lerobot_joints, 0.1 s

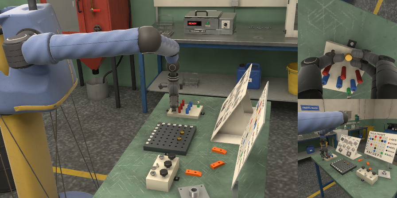R joints 95 1 -113 89 -67 6 85, 705 186 19, -1 1 -100, -7 100 1, 14, tips 0 -18 157, 15 19 159, -15 19 159. Torso joints 749. Base. Camera 871 -1678 945, -15 90 -42, 99 14 -6
{"j1.pos": 95.0, "j2.pos": 0.8, "j3.pos": -112.7, "j4.pos": 89.3, "j5.pos": -67.0, "j6.pos": 5.6, "j7.pos": 84.9, "grip.pos": 9, "thumb_x.pos": 0.0, "thumb_y.pos": -18.3, "thumb_z.pos": 156.9, "index_x.pos": 15.2, "index_y.pos": 18.6, "index_z.pos": 158.8, "middle_x.pos": -15.2, "middle_y.pos": 18.6, "middle_z.pos": 158.7, "t1.pos": 749.0, "forward.pos": 0.0, "left.pos": 0.0, "turn_left.pos": 0.0}

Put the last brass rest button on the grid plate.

{"j1.pos": 95.0, "j2.pos": 0.8, "j3.pos": -112.7, "j4.pos": 89.3, "j5.pos": -67.0, "j6.pos": 5.6, "j7.pos": 84.8, "grip.pos": 6, "thumb_x.pos": 0.0, "thumb_y.pos": -14.9, "thumb_z.pos": 157.2, "index_x.pos": 15.2, "index_y.pos": 16.3, "index_z.pos": 158.7, "middle_x.pos": -15.2, "middle_y.pos": 16.2, "middle_z.pos": 158.6, "t1.pos": 748.9, "forward.pos": -0.1, "left.pos": 0.2, "turn_left.pos": 0.0}
